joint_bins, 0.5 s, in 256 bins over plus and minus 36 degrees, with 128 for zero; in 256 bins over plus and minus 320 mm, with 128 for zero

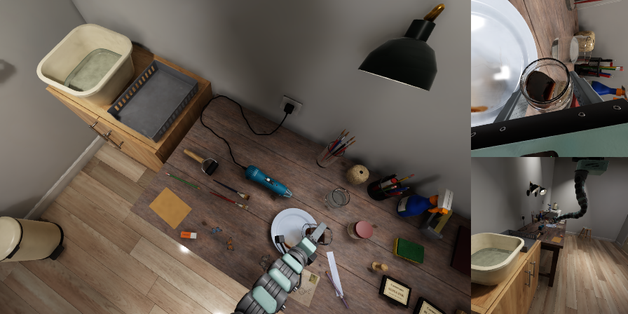R joints 23 -10 13 27 11 -7 97, 466 -207 830, 80 -29 -53, 54 -5 84, 66. Torso joints 506. Base. Camera 268 29 1728, 31 18 -93, 51 -86 0

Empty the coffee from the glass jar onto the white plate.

123 128 125 126 111 132 114 131 128 128 128 128
